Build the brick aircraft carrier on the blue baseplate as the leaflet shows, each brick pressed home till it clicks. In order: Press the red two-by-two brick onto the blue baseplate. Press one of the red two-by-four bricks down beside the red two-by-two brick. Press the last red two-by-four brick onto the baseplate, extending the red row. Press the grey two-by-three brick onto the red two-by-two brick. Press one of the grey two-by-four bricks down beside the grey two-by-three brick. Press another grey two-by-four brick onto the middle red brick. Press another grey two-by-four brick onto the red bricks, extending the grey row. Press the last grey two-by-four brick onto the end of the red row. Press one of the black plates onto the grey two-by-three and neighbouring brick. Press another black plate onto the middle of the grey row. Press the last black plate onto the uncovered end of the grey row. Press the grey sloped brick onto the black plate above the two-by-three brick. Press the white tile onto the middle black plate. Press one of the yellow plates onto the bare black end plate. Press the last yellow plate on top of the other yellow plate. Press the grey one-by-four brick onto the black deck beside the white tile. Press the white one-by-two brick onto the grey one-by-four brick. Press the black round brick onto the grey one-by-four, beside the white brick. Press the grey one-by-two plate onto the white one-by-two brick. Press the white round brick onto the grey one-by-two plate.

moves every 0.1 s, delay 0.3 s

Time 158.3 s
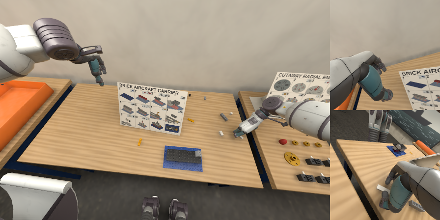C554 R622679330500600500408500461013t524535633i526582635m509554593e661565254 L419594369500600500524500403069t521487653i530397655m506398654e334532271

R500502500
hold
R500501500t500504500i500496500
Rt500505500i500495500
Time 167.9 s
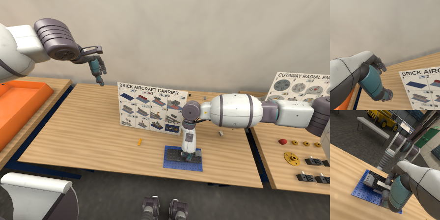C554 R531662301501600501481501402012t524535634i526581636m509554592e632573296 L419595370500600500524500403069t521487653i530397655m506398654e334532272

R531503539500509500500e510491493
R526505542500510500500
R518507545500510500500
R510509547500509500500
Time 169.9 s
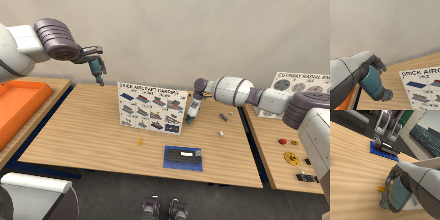C554 R545677358500600501445500416013t524534634i526581636m509554593e619578305 L419595370500600500524500403069t521487653i530397655m506398654e334532272

R500506500
R499503500
R500501500500500500500
R500501500t500504500i500496500
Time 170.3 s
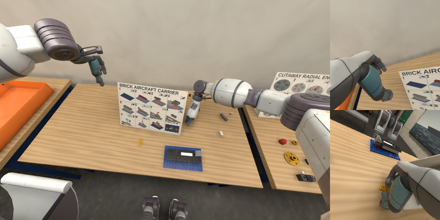C554 R545681358501600500445501417013t524534634i526581636m509554593e618580305 L419595370500600500524500403069t521487653i530397655m506398654e334532272

R500501500t500506499i500495500
hold
Rt500503500i500495501
Ri500496500
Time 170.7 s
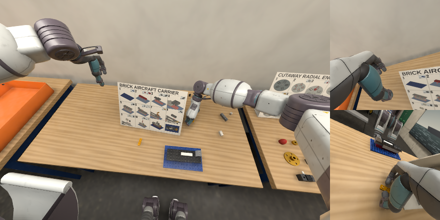C554 R545682358501600500445500417008t524537634i526578635m509554593e618580305 L419595370500600500524500403069t521487653i530397655m506398654e334532272

Rt500501500i500496500
Rt500503500i501495500
Rt500504500
Rt500501499i500499499
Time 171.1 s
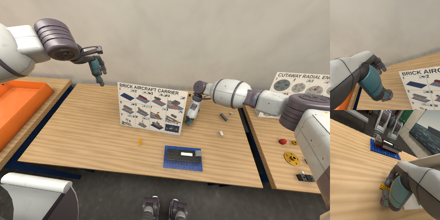C554 R545682358501600500445500417002t524541633i527573635m509554593e618580305 L419595370500600500524500403069t521487653i530397655m506398654e334532272

Rt500502498i500498498m500500497
Rm500500496
Rt501504499i501496499
R500501500m500500496
hold
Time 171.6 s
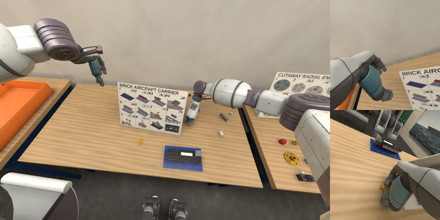C554 R545682357501600500445500417002t524541633i527572635m509554592e618580305 L419595370500600500524500403069t521487653i530397655m506398654e334532272

hold
Rm500500498
hold
hold
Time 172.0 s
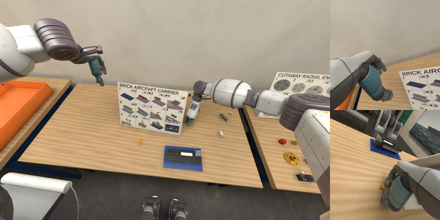C554 R545682358501600500445501417001t524541633i527572635m509554587e618580305 L419595370500600500524500403069t521487653i530397655m506398654e334532272

R500501500
R500500500
R500498500
R500496500
R500490499
R500484495t500505498i500495498m500501498
R499479484t501506497i501494497m500501497
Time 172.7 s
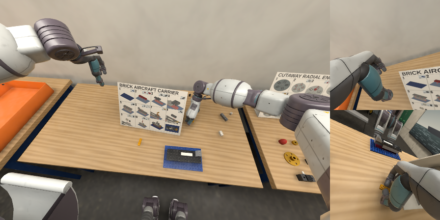C554 R545681357501600500445501417001t524542633i527572636m509554586e618580305 L419595370500600500524500403069t521487653i530397655m506398654e334532272

R498478472
R496479462t501507497i501493496m500500497
R496481456
R494484453499499501500t501508497i501492496m500501497
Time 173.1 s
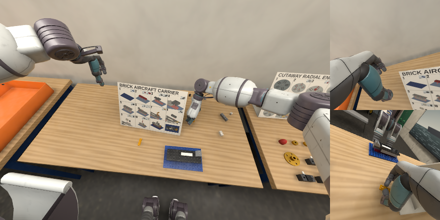C554 R544673351501600501445501417001t524542633i527572636m509555583e625575301 L419595370500600500524500403069t521487653i530397655m506398654e334532271

R492486453499497500500e518492486
R486487453499494499500e509492494
R480488455499491498500
R473489458500488498500
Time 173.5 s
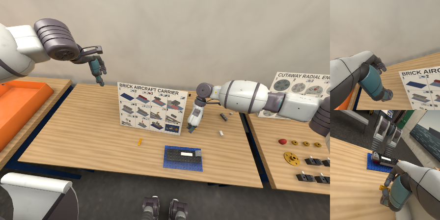C554 R542665332501600501446502416002t524541634i527572636m509556580e634572294 L419595370500600500524500403069t521487653i530397655m506398654e334532272

R468491461500487497500
R463493466500487496500
R459494470500487497500
R458497472500488497500e462506530
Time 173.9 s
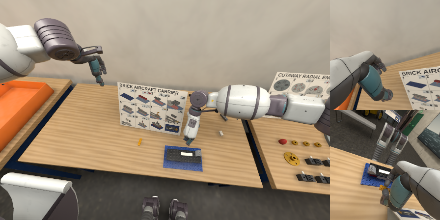C554 R532661313505600503461504408002t524541634i527571635m509556579e632571297 L419595370500600500524500403069t521487653i530397655m506398654e334532272

R461500474500489497500
R467506479500492498500
R475512484500495500500
R486515491500497500500
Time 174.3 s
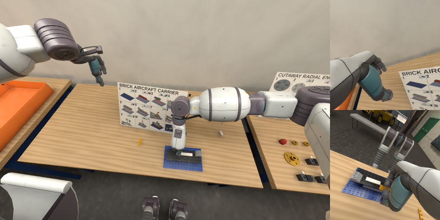C554 R515659301509599505478507403002t524541634i527571635m509556579e616573309 L419595370500600500524500403069t521487653i530397655m506398654e334532272

R496514497
R500509500
hold
hold
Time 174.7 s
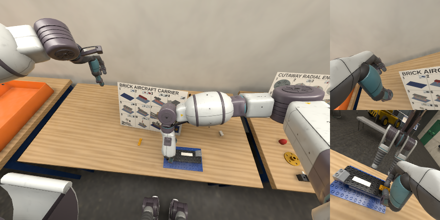C554 R508665297510599506483508402002t524541634i527571635m509556579e608578312 L419595370500600500524500403069t521487653i530397655m506398654e334532272

hold
R499502499501500501500
R499504498501500502500
R500505498
hold
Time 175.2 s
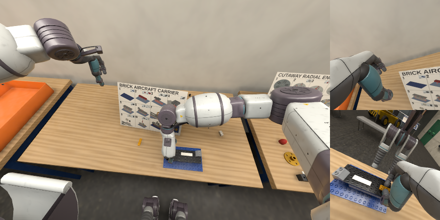C554 R508666297510599506483508402002t524541634i527571635m509556579e608579312 L419595370500600500524500403069t521487653i530397655m506398654e334532272

R500502501
R500502501
R500503500
R500503500
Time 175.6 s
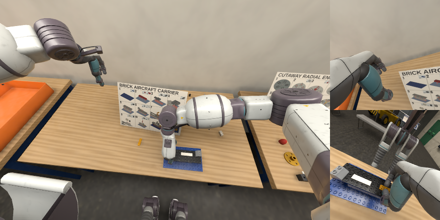C554 R507667296508599507483508402002t524541634i527571635m509556579e609580311 L419595370500600500524500403069t521487653i530397655m506398654e334532272

hold
hold
R500502500t501504498i501496498
R500501500t500501500i500500501
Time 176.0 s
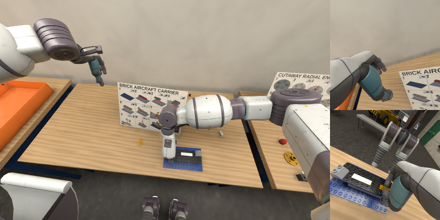C554 R507668296508599507483508402002t524541634i527571635m509556579e609580311 L419595370500600500524500403069t521487653i530397655m506398654e334532272

Rt500499500i500501500
R500500500
Rt500498500i500502500
R500498500t500498500i500502500
R500492503499500502500t500496500i499504500
R499486506498500503500t500498500i499505500m500499504
R499491510496500505500t500499500m500498508
R499500513495500506500t500501499m500498509
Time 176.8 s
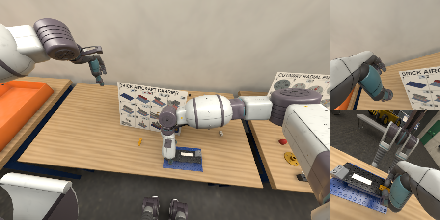C554 R507667296508599506483508402005t524539634i527573635m509556579e609580311 L419595370500600500524500403069t521487653i530397655m506398654e334532272

R500506509497500504500m500500507
R500507504m500500506
R500509501t500501500
R499511500
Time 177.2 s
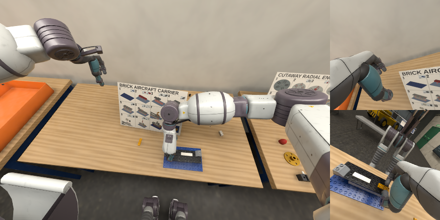C554 R507665300501600501483501402008t524538633i526578635m509554588e611580310 L419595370500600500524500403069t521487653i530397655m506398654e334532272

R499512501
R500511502i499502503
R501511503i499503505
R501510503
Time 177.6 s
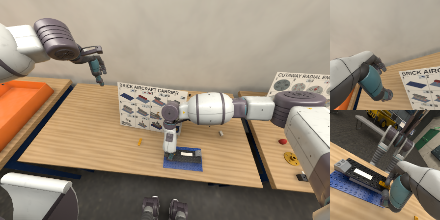C554 R506667301500600500483500401006t524539633i527576632m509554592e610582310 L419595370500600500524500403069t521487653i530397655m506398654e334532272

R501506503i499504507
R501502502i498505508
R501497501e503494501
R501493500i498505506
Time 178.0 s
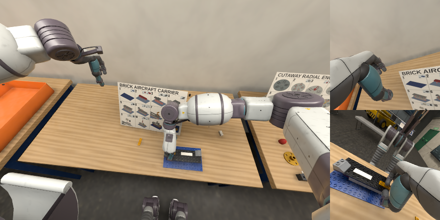C554 R506668301500600500483500401005t524539633i527575631m509554592e610582310 L419595370500600500524500403069t521487653i530397655m506398654e334532272

R500494500i499505504
Ri500502501
Ri501498497
Ri501497496
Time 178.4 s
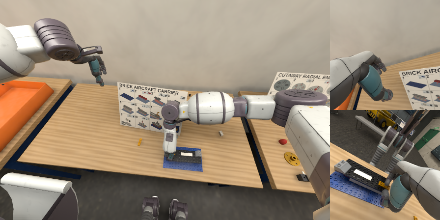C554 R507665300500600501483501401008t524539633i525580639m509554592e611579310 L419595370500600500524500403069t521487653i530397655m506398654e334532271

R499499500
R494495502t500497500i500502498
R486492505t500493500i499507499
R474492509500501500500t500489502i499510500
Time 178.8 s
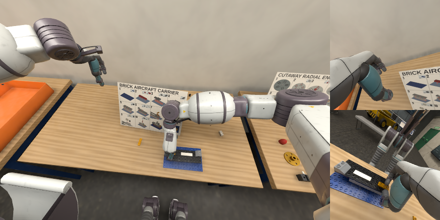C554 R507665301500600501483501401007t524539633i526578636m509554592e611579310 L419595370500600500524500403069t521487653i530397655m506398654e334532272

R463494512t500489501i498511500
R455497515t499489504i498511504
R451501517500501500500
R450504517
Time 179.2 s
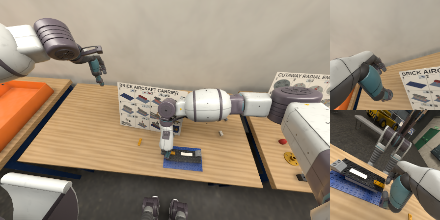C554 R498662304500600501482501402019t524531634i525586635m509554592e602580315 L419595370500600500524500403069t521487653i530397655m506398654e334532272

R451508517500501500500t500498501
R453513516
R456517514501501501500e456509507
R465521511501501501500
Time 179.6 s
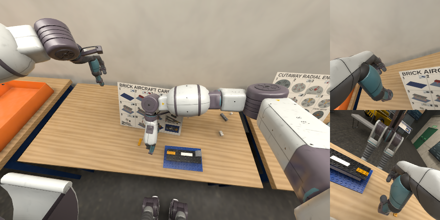C554 R478662310501600500481500402032t523522637i524595639m509554592e582584321 L419595370500600500524500403069t521487653i530397655m506398654e334532272

R476524509
R488523505
R496518501
R501510500
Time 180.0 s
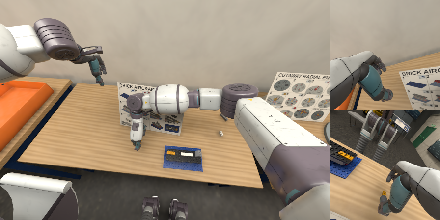C554 R461670316501600500480500402033t523521637i524595639m509554592e565588323 L419595370500600500524500403069t521487653i530397655m506398654e334532272

R501503500
hold
R500501500500501500500
hold
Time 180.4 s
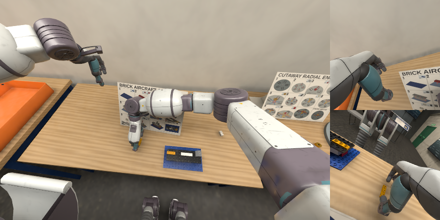C554 R459676317500600500480500402033t523521637i524595639m509554592e563591322 L419595370500600500524500403069t521487653i530397655m506398654e334532271

R500501500
R500504500
R500508499
R500510499
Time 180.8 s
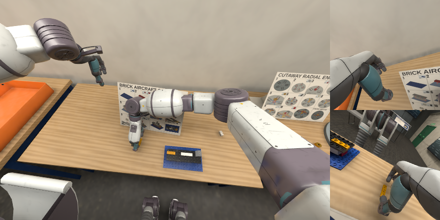C554 R459676317500600500479500402033t523521637i524595639m509554592e563591322 L419595370500600500524500403069t521487653i530397655m506398654e334532271

R500510500
R500507500
R500504500
hold
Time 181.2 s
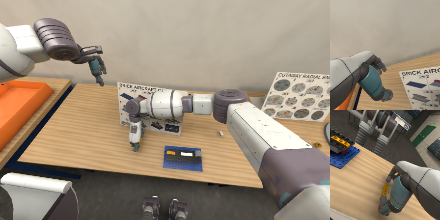C554 R459679317500600500479500402033t523521637i524595639m509554592e563593321 L419595370500600500524500403069t521487653i530397655m506398654e334532272

R500503500t501504496i501497497
Rt501506496i501495497
Ri501495497
Ri501496499
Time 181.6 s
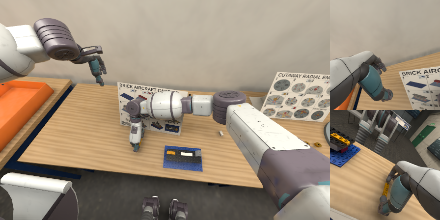C554 R458681317500600500479500402032t524522637i524594638m509554592e562593321 L419595370500600500524500403069t521487653i530397655m506398654e334532272

Ri501496499
Ri500498500
Rt500499501i500498499
Rt500500501i500498499m500500497
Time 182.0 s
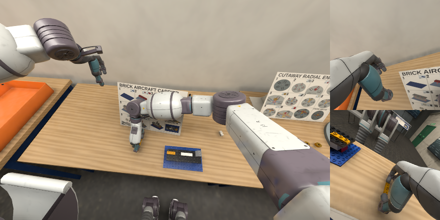C554 R459681317500600500479500402024t524527634i525589635m509554592e562593321 L419595370500600500524500403069t521487653i530397655m506398654e334532271

Rm500500496
Rt500503498i500495499
Rt500504498m500500497
Rm500500497
R500501500i501495499m500500497
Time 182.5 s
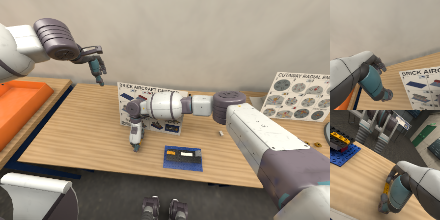C554 R459681317500600500479500402025t524526634i525588635m509554589e562593321 L419595370500600500524500403069t521487653i530397655m506398654e334532272

Rt500505498i501494499m500500497
Rm500501497
hold
Rt500506498i501492498m500501497
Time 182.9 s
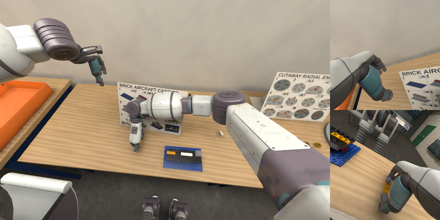C554 R459681317500600500479500402024t524526634i525588635m509554585e562593321 L419595370500600500524500403069t521487653i530397655m506398654e334532272

hold
R500500500t500507498m500500497
R500498500
R500497500m500501497
R500493500
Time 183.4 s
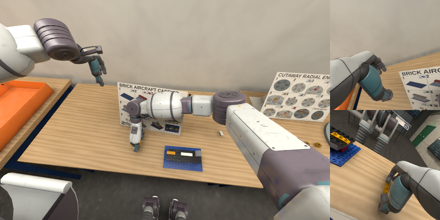C554 R459681317500600500479500402025t524526634i525588635m509555582e562593321 L419595370500600500524500403069t521487653i530397655m506398654e334532272

R501487500
R506479498
R513473494499499499500
R523472490499498498500
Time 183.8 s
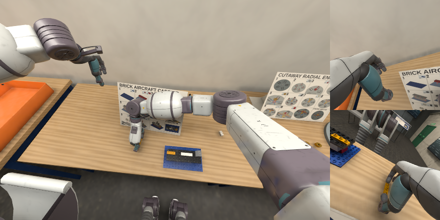C554 R459679317500600500479500402025t524526634i525588636m509556579e563591321 L419595370500600500524500403069t521487653i530397655m506398654e334532271

R532474486499498498500
R540479484499498498500
R543484483499498497500
R545489481499498497500
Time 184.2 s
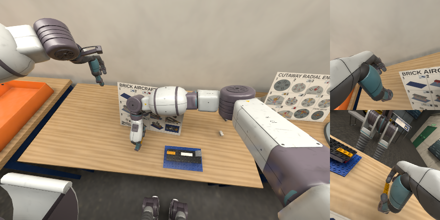C554 R466668314502600500481501402025t524526634i525588636m509556579e573585323 L419595370500600500524500403069t521487653i530397655m506398654e334532271

R545492481499498497500
R545495481498498497500
R544498482498497497500
R540501483499497497500
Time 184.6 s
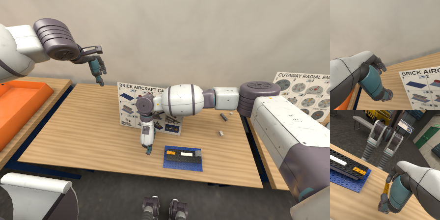C554 R485661306505600501484501401025t524526634i525588636m509556579e590580320 L419595370500600500524500403069t521487653i530397655m506398654e334532271

R533502486499498497500
R523506490e515496493
R513510495499499498500
R505509498
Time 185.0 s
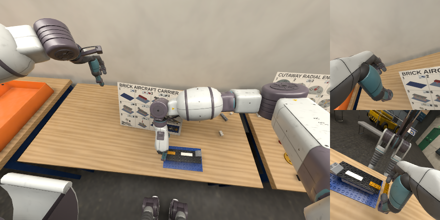C554 R502660299508600500487501401025t524526634i525588636m509556579e604578315 L419595370500600500524500403069t521487653i530397655m506398654e334532271

R501505499
hold
hold
hold
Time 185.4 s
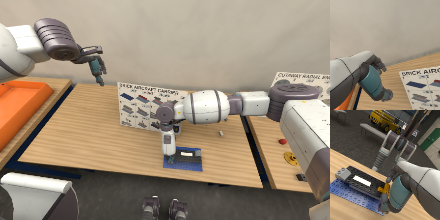C554 R508664297510599499489500401025t524526634i525588636m509556579e606578314 L419595370500600500524500403069t521487653i530397655m506398654e334532272

R501503500500500502500
R501505500501500503500
R501505499
R500504499500500501500
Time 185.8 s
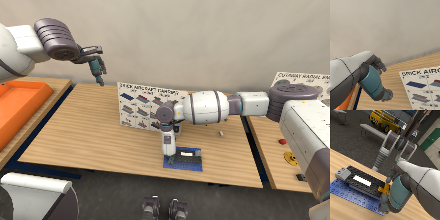C554 R508664297509600499489500401025t524526634i525588636m509556579e606578313 L419595370500600500524500403069t521487653i530397655m506398654e334532272

R499502500
hold
R500500501
R501501501
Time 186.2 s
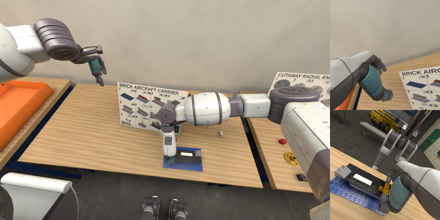C554 R508666296507600499489500401025t524526634i525588636m509556579e607579313 L419595370500600500524500403069t521487653i530397655m506398654e334532272

R502501500
R502500499
R500500498
hold
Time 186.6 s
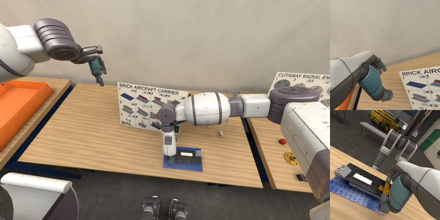C554 R508666297507600500489500401025t524526634i525588636m509556579e607579312 L419595370500600500524500403069t521487653i530397655m506398654e334532272

hold
R499501501
R499504501
R500506501
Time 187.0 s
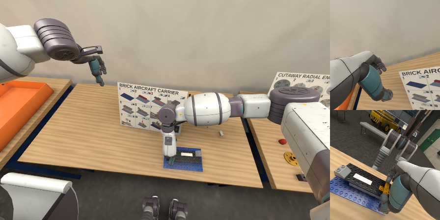C554 R508666296507600500489500401025t524526634i525588636m509556579e607579312 L419595370500600500524500403069t521487653i530397655m506398654e334532272

R500506501
hold
hold
R500502501t500505498i501494498
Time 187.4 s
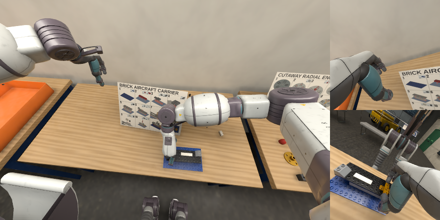C554 R508667297507600499489500401025t525527634i525588635m509556579e607580313 L419595370500600500524500403069t521487653i530397655m506398654e334532272

R501501500t500502500i500498500
R501500500t500499500i500501500
R501499500
Rt500498500
R500498500t500498500i500503500m500500501
